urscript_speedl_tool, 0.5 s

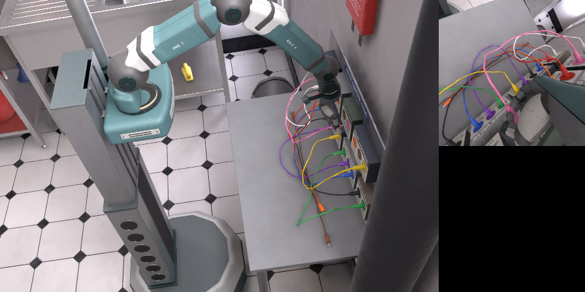R 237 1109 960, 30 76 -57, -8 62 78, 2, tips 18 34 107, 19 57 108, 7 45 63. Camera 1359, -10 76 64, 99 13 0

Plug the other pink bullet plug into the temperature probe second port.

speedl(in_tool([-0.017, 0.003, 0.009, -0.02, 0.07, -0.16]), a=5)
rq_move(255)
set_thumb([0.000, 0.000, 0.000])
set_index([0.000, 0.000, 0.000])
set_middle([0.000, 0.000, 0.000])
